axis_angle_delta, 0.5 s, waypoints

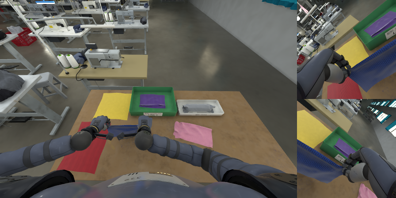R 375 35 199, 17 0 -99, 99 0 17, 0, tips 15 45 122, 21 58 125, 4 57 124, -12 54 122, -27 56 110. L 373 253 198, 17 0 -99, -99 0 -17, 0, tips 16 -44 122, 20 -57 125, 4 -54 124, -12 -52 122, -28 -54 110. Base. Head 0 52. Camera 125 1 786, 61 0 -79, 0 -100 0

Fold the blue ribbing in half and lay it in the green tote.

right position: 5.0 -4.0 5.0; rotation: -0.20 -0.98 -0.05 0.2; thumb: 0.2 1.2 -0.5; index: -0.1 -1.0 -0.3; middle: 0.0 -0.1 0.0; ring: 0.0 0.1 0.0; little: 0.0 0.0 0.0
left position: 5.0 -5.0 5.0; rotation: -0.37 -0.91 0.18 0.2; thumb: 0.1 -1.3 -0.6; index: -0.1 1.1 -0.4; middle: 0.0 0.3 -0.1; ring: 0.0 0.0 0.0; little: 0.0 0.0 0.0
base: 0.0 0.0 0.0
head: -0.9 0.1
